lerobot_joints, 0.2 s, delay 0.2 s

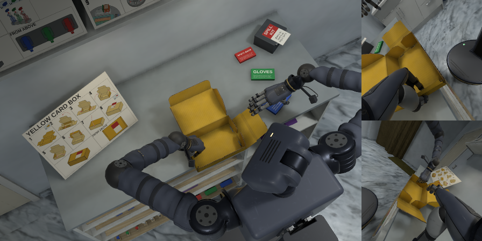R joints 63 75 -86 109 128 -47 -77, 405 -234 1013, 1 23 -97, 9 97 23, 96, tips 15 -36 106, 21 130 107, 4 130 109, -12 131 104, -31 125 83. L joints 83 36 -124 103 -96 34 156, 416 124 887, 0 26 -96, -1 96 26, 1, tips 15 -32 124, 17 -51 124, 6 -45 63, -10 -43 56, -22 -42 51. Torso joints 830. Base. Camera -132 301 2530, 40 -11 -91, -45 -89 -9
{"right_j1.pos": 62.6, "right_j2.pos": 75.0, "right_j3.pos": -86.0, "right_j4.pos": 109.4, "right_j5.pos": 127.6, "right_j6.pos": -46.9, "right_j7.pos": -77.0, "right_grip.pos": 100, "right_thumb_x.pos": 15.0, "right_thumb_y.pos": -36.1, "right_thumb_z.pos": 106.4, "right_index_x.pos": 20.8, "right_index_y.pos": 130.1, "right_index_z.pos": 107.1, "right_middle_x.pos": 4.2, "right_middle_y.pos": 130.3, "right_middle_z.pos": 108.6, "right_ring_x.pos": -12.2, "right_ring_y.pos": 130.7, "right_ring_z.pos": 104.0, "right_little_x.pos": -30.8, "right_little_y.pos": 125.0, "right_little_z.pos": 83.2, "left_j1.pos": 83.1, "left_j2.pos": 36.5, "left_j3.pos": -124.2, "left_j4.pos": 103.0, "left_j5.pos": -96.2, "left_j6.pos": 34.1, "left_j7.pos": 156.5, "left_grip.pos": 1, "left_thumb_x.pos": 15.3, "left_thumb_y.pos": -31.9, "left_thumb_z.pos": 123.7, "left_index_x.pos": 16.8, "left_index_y.pos": -50.7, "left_index_z.pos": 124.4, "left_middle_x.pos": 6.2, "left_middle_y.pos": -44.7, "left_middle_z.pos": 62.9, "left_ring_x.pos": -9.9, "left_ring_y.pos": -42.7, "left_ring_z.pos": 55.7, "left_little_x.pos": -22.1, "left_little_y.pos": -41.8, "left_little_z.pos": 51.3, "t1.pos": 830.3, "forward.pos": 0.0, "left.pos": 0.0, "turn_left.pos": 0.0}

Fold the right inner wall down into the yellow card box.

{"right_j1.pos": 47.5, "right_j2.pos": 71.4, "right_j3.pos": -80.7, "right_j4.pos": 93.4, "right_j5.pos": 154.7, "right_j6.pos": -55.2, "right_j7.pos": -110.9, "right_grip.pos": 100, "right_thumb_x.pos": 15.1, "right_thumb_y.pos": -36.3, "right_thumb_z.pos": 106.3, "right_index_x.pos": 20.8, "right_index_y.pos": 130.1, "right_index_z.pos": 107.2, "right_middle_x.pos": 4.3, "right_middle_y.pos": 130.4, "right_middle_z.pos": 108.6, "right_ring_x.pos": -12.1, "right_ring_y.pos": 131.3, "right_ring_z.pos": 103.9, "right_little_x.pos": -30.8, "right_little_y.pos": 125.6, "right_little_z.pos": 83.6, "left_j1.pos": 82.8, "left_j2.pos": 36.2, "left_j3.pos": -124.4, "left_j4.pos": 102.5, "left_j5.pos": -96.4, "left_j6.pos": 34.2, "left_j7.pos": 156.4, "left_grip.pos": 0, "left_thumb_x.pos": 19.1, "left_thumb_y.pos": -56.6, "left_thumb_z.pos": 113.9, "left_index_x.pos": 20.9, "left_index_y.pos": -31.2, "left_index_z.pos": 114.6, "left_middle_x.pos": 6.1, "left_middle_y.pos": -44.8, "left_middle_z.pos": 63.4, "left_ring_x.pos": -10.0, "left_ring_y.pos": -42.9, "left_ring_z.pos": 55.3, "left_little_x.pos": -21.4, "left_little_y.pos": -41.0, "left_little_z.pos": 52.0, "t1.pos": 830.0, "forward.pos": 0.1, "left.pos": 0.0, "turn_left.pos": 0.0}
